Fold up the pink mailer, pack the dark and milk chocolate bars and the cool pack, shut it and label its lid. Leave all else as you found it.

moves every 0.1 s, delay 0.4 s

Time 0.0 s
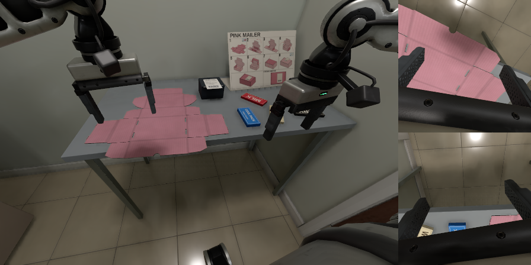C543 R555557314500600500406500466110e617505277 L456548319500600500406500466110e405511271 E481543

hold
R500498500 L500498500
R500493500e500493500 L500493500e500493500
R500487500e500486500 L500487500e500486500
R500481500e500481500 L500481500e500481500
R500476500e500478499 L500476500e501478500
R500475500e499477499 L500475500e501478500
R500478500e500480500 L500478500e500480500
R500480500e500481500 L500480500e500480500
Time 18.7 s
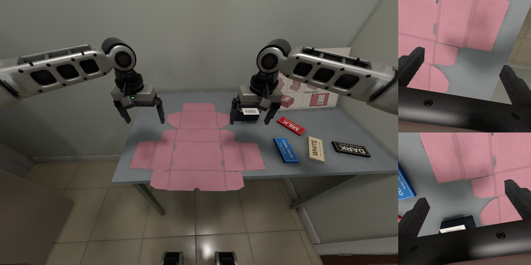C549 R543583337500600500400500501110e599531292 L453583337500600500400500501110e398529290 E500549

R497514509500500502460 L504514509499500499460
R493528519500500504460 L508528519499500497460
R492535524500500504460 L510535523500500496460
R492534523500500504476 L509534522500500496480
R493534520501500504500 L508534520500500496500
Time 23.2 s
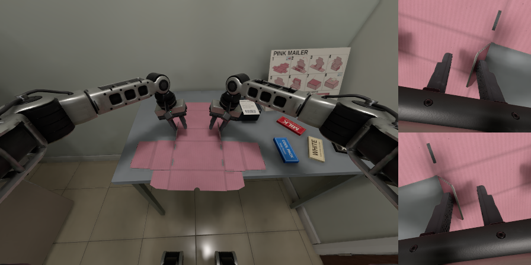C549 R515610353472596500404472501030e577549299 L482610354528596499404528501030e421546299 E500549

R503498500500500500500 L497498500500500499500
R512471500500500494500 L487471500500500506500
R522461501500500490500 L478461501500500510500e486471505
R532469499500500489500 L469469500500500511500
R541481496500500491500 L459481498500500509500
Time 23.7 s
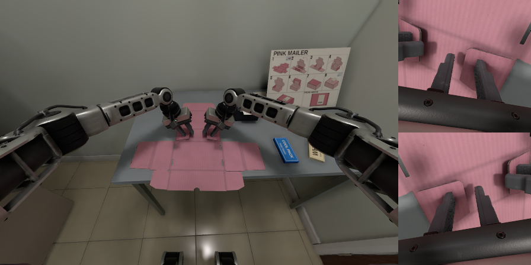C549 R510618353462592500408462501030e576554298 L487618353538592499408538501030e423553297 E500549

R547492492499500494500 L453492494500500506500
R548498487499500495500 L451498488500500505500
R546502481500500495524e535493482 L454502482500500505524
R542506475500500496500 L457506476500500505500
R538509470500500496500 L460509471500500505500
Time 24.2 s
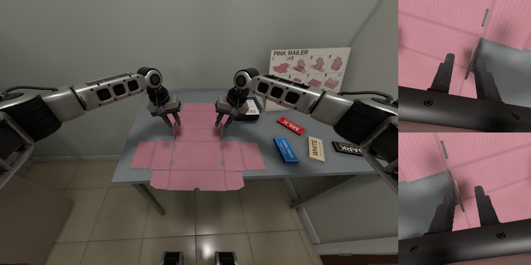C549 R528604352477597501403477501030e587545297 L469604353523597499403523501030e412542296 E500549

R537512467499500495500 L462512469499500505500e469496474
R535515468499500495500 L464515469499500504500e473496475
R530525473499500495500 L469524474500500504500
R523532478500500496500 L476532478500500504500
R513523488 L487523488500500503500
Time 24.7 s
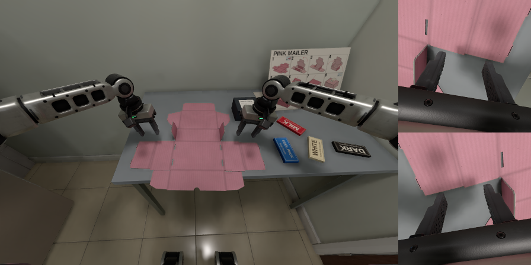C549 R551607338485599501401485501054e606543284 L446607339514599500401514501054e394541284 E500549

R504508496500500499500
hold
L500500501
hold
hold
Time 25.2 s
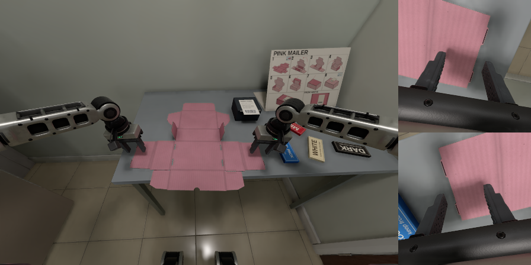C549 R561618329491600501400491501054e612545276 L435618330509600500400509501054e387542276 E500549

R500509501 L501510500
R499518501 L501518501
R499517500 L501517500
R498510500 L502509500
R493504500 L508504500
R488502500 L513501500
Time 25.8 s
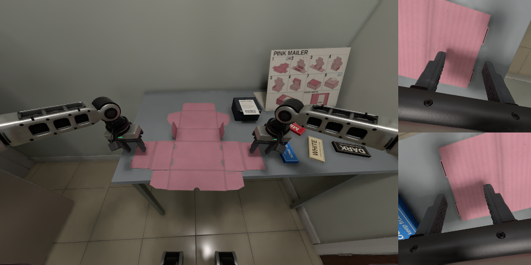C549 R561621329491600500400491501054e611547277 L435621330508600500400508501054e388544277 E500549

R488499500500500502500 L511499500
R491493500500500503500 L506493500499501497500
R489479500500500504500 L510479500
R488469501500499505500 L512469499500500496500
R498480500500499505500e506489497 L503479500
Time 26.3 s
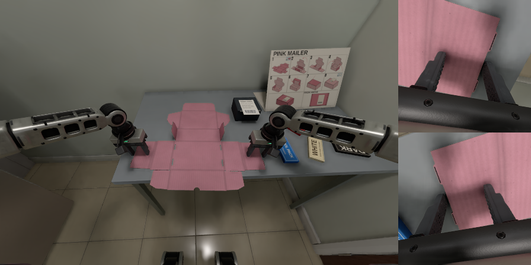C549 R559624329493600500400493501056e610548278 L438624330507600500400507500055e390546278 E500549

R511499500 L489499500500501496500
R514518500500500502500 L486518500
R507527499 L492527500
R496520500 L504520500
R488504500500500500492 L512505500500500500492e505500506
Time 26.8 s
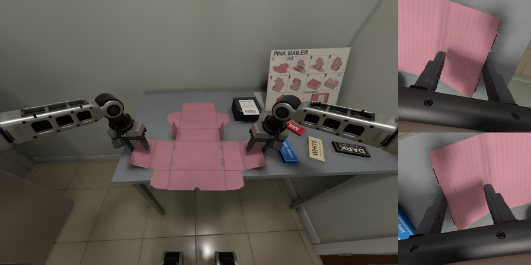C549 R558616329488599500401488501054e612544277 L438616330511599499401511501054e388543276 E500549

R484484501 L514484500
R483471500500500500488 L517470500500500500487
R483469501500500498500 L517469500500500503500
R479477501500500496492 L521477499500500505492
R480490501500500492500 L520490500500500507500
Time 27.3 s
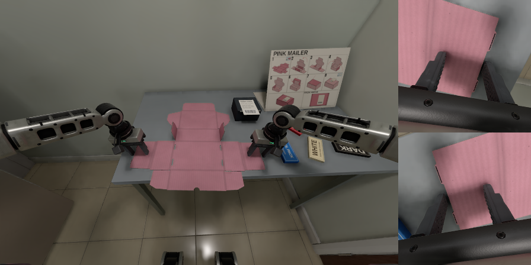C549 R558623329487599500401487501046e611547278 L438623330512599499401512501046e389545277 E500549

R484500500500500490500 L516500500500500509500
R491503500 L509503500500500507500
R497501500500500498500 L503501500
R500500500
R500500500500500500474 L500500500500500499474
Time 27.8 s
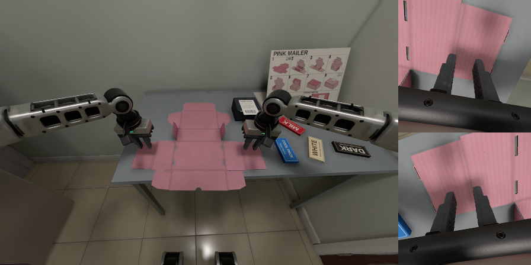C549 R548612329496600500400496501027e604545285 L448612330504600499400504501026e395542284 E500549

hold
hold
hold
R500498500 L500498500
R499490500 L501490500
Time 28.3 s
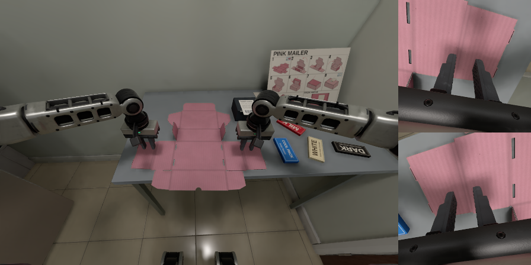C549 R546612329500600500400500501000e603545286 L450612330500600499400500501000e396542285 E500549

R496480500 L504480500
R491473500e498487506 L508473499
R486470500e494486509 L514471499e505486508
R481472500e489488512 L520472500
R477476501 L524476500
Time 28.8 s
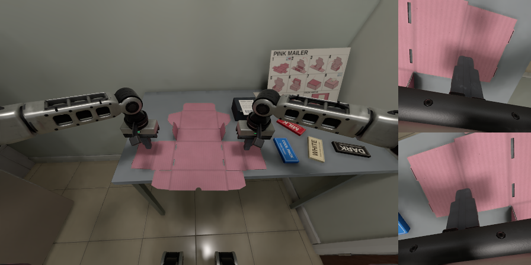C549 R546609329500600500400500501000e603544286 L450609330500600500400500501000e395541285 E500549

R474482501 L526482500
R476488501500500500540 L523488500500500500540
R494496500 L505496500
R515503498500500500540 L485503499500500500540
R531504492500500500528 L469504493500500500531
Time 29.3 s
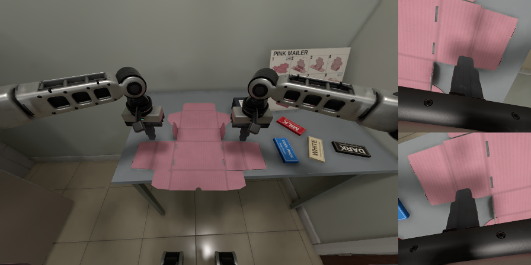C549 R536595329500600500400500501000e597538293 L460595330500600500400500501000e401535291 E500549

R536502485 L464501485
R524499472500500501500 L475498473500500499500
R508498461500500502500 L491498462500500498500
R498500457500500502500 L501501457500500498500e483499481
R493505458499500502490 L506506458499500498490e488499486
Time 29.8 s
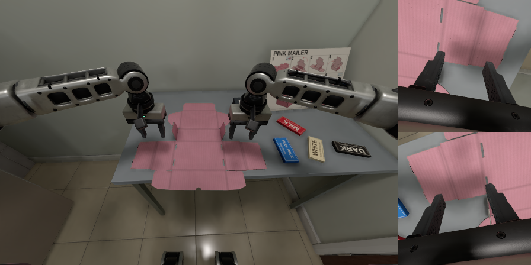C549 R541594327500600500400500501065e604538287 L455594328500600500400500501064e394535285 E500549

R488514462499500502500 L511513462499500498500
R485521468500500503500e499509497 L514521467499500498500
R486531479 L513531479500500498500
R490539490499500502500 L510539490500500497500
R493543499499500503500 L507543498
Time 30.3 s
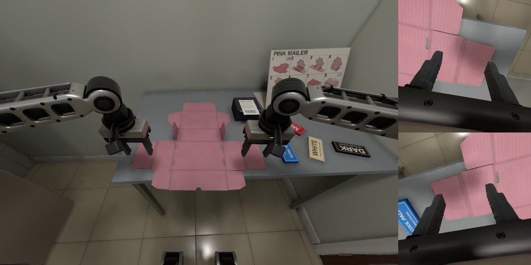C549 R543595306496600500400496501055e612539279 L453595308503600500400503501054e386535276 E500549

R495540502 L505540502500500498500
R497525502 L503525502
R499508501501500501500 L501508501500500499500
L500500500
hold
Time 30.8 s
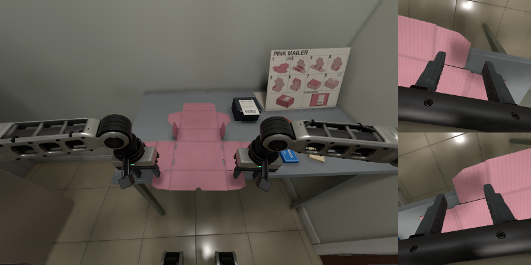C549 R537616299492600500400492501055e609549278 L458616300507600499400508501054e388545276 E500549

hold
hold
hold
R499499501
hold
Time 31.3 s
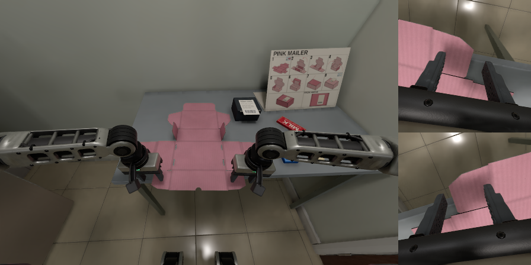C549 R537618299491600500400491501055e609550278 L459618300508600499400508501054e388546276 E500549

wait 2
R517495513 L485495513
R532491526 L470491526
R536492534 L466492534
R533497538 L470497538
R531501541500499500500e501492502 L474501541
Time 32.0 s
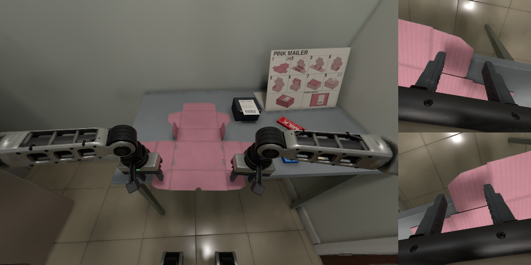C549 R539617302491600500400491501055e611549277 L456617302508600499400508501054e387545275 E500549

R528505540 L477505541
R524514535 L480514535500499500500e509502511
R518522527 L485522527
R510522515 L492521515
R502516505 L498516505
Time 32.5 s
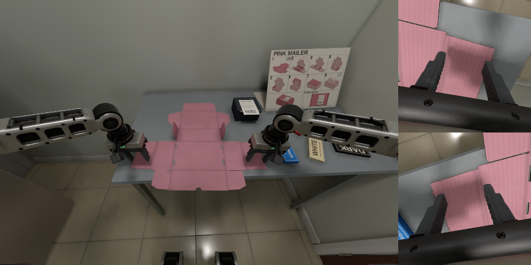C549 R558617324491600500400491500055e614544275 L439617325509600499400509501054e386542274 E500549

R499508500 L500508500
hold
hold
R496502499 L505503499
R492501500 L509501499
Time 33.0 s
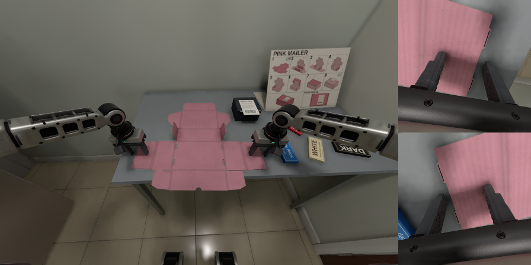C549 R562624330491600501400491500055e611547278 L436624331508600500400508500054e389545278 E500549

R489501500 L512501498
R490500500 L511501499
R492498499500500502500 L508498499500500498500
R494495499500500503500 L507495499500500496500
R493489499500499504500 L508489499
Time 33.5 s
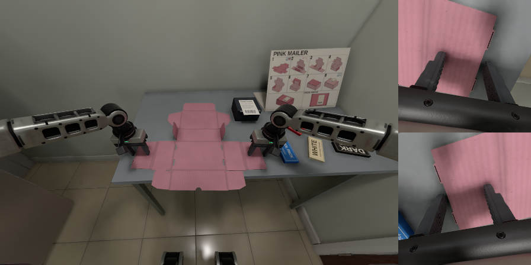C549 R560624330492600500400492500055e610547279 L438624330507600500400507500055e390545279 E500549

R492486499 L508486499500501497500
R492491500 L508490500
R493496500
hold
hold
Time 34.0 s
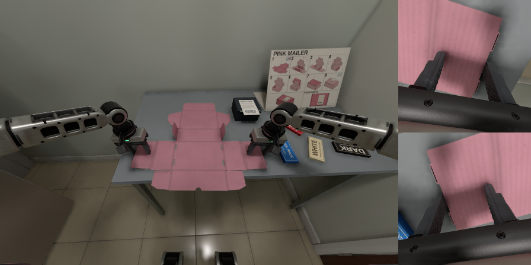C549 R559621330491600500400491500056e611546278 L439621330509600500400509500056e390544278 E500549

R491495500500500503496 L509495499500500497496
R489491500 L512491499
R485488499500500504492 L515488499500501496492
R482487499500499503480 L518487499500501496480
R476486499500499502500 L524486499500501498500
